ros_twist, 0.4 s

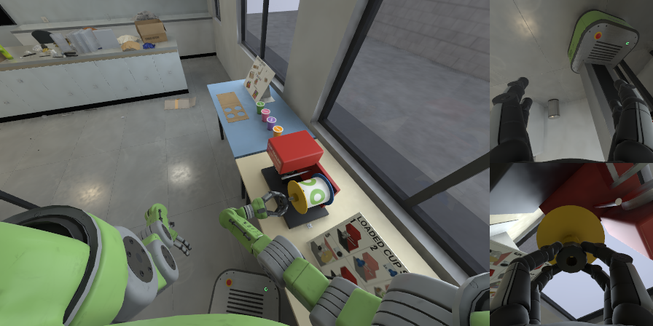R 460 -113 950, 45 -90 0, 73 36 58, 26, tips 19 -20 145, 18 21 145, -18 20 145, -18 -20 145. L 213 399 685, -49 -29 -82, 26 -95 18, 126, tips 18 74 147, 18 -74 147, -18 -74 147, -18 74 147. Base. Camera 107 13 1651, 61 9 -78, 14 -99 0

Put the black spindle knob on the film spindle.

right_twist: {linear: {x: 0.007, y: -0.022, z: 0.002}, angular: {x: -0.01, y: 0.00, z: 0.00}}
right_gripper: {position: 0.011}
right_thumb: {thumb_x: 0.000, thumb_y: 0.000, thumb_z: 0.000}
right_index: {index_x: 0.000, index_y: 0.000, index_z: 0.000}
right_middle: {middle_x: 0.000, middle_y: 0.000, middle_z: 0.000}
right_ring: {ring_x: 0.000, ring_y: 0.000, ring_z: 0.000}
left_twist: {linear: {x: 0.000, y: 0.001, z: 0.000}, angular: {x: 0.00, y: 0.00, z: 0.00}}
left_gripper: {position: 0.126}
left_thumb: {thumb_x: 0.000, thumb_y: 0.000, thumb_z: 0.000}
left_index: {index_x: 0.000, index_y: 0.000, index_z: 0.000}
left_middle: {middle_x: 0.000, middle_y: 0.000, middle_z: 0.000}
left_ring: {ring_x: 0.000, ring_y: 0.000, ring_z: 0.000}
cmd_vel: {linear: {x: 0.000, y: 0.000}, angular: {z: 0.000}}
